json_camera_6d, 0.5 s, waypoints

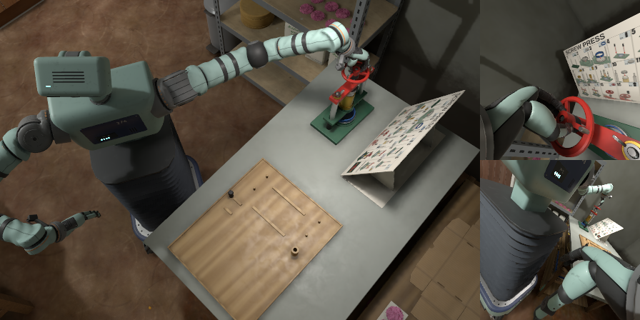R -533 209 1388, -2 20 98, 85 -51 12, 81, tips 13 -10 103, 18 89 104, 3 90 105. L 401 -311 1404, 8 44 90, -97 23 -2, 20, tips 13 -24 104, 17 -56 105, 4 -57 105. Base. Camera 1447, -6 -45 -89
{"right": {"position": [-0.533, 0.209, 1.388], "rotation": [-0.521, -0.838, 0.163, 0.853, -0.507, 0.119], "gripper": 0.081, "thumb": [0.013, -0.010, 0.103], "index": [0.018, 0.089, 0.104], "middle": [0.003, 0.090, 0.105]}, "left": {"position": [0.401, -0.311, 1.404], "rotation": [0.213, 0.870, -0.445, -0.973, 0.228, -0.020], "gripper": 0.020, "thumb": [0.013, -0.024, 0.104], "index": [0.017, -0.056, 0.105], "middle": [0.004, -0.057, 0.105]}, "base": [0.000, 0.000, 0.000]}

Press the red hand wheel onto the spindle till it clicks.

{"right": {"position": [-0.531, 0.208, 1.387], "rotation": [-0.520, -0.838, 0.162, 0.854, -0.506, 0.122], "gripper": 0.081, "thumb": [0.013, -0.010, 0.103], "index": [0.018, 0.089, 0.104], "middle": [0.003, 0.090, 0.105]}, "left": {"position": [0.403, -0.314, 1.401], "rotation": [0.213, 0.872, -0.441, -0.975, 0.219, -0.038], "gripper": 0.005, "thumb": [0.014, -0.034, 0.101], "index": [0.017, -0.047, 0.103], "middle": [0.004, -0.051, 0.104]}, "base": [0.000, 0.000, 0.000]}
